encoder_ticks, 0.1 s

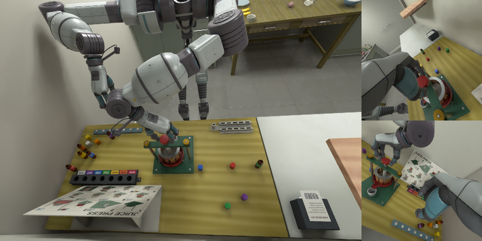R joints 152 80 -134 132 70 -67 56, 539 -352 346, -1 0 -100, 100 -2 -1, 40, tips 21 28 153, 34 89 155, 9 88 154. L joints 112 -2 -109 71 92 -109 154, 709 -110 264, 0 -1 -100, -5 -100 1, 38, tips 21 -30 153, 34 -88 154, 9 -88 154. Torso joints 550. Base. Camera 1045 53 899, -55 -11 -82, -2 99 -13
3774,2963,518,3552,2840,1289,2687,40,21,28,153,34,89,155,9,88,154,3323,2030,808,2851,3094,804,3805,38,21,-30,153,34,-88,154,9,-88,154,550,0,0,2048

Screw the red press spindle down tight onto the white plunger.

3774,2963,518,3552,2840,1289,2687,41,21,28,153,34,88,154,9,88,155,3343,2053,797,2922,3042,861,3709,23,23,-51,148,32,-76,152,9,-79,151,550,0,0,2048
